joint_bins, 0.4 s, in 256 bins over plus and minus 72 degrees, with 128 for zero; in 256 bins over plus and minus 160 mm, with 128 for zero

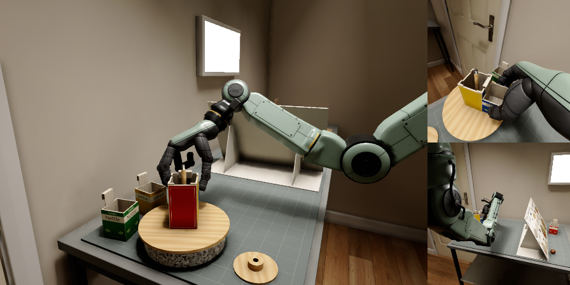R joints -27 39 80 34 -89 -6, 604 446 118, -33 29 -90, 64 77 1, 53, tips 20 19 148, 30 90 150, 8 90 150, -14 51 68. Torso joints 581. Base. Camera 123 780 375, 73 -64 -26, -66 -75 0

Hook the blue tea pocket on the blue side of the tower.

128 127 127 128 129 127 84 128 128 128 128 128 128 128 128 128 128 128 128 128 128 128 128
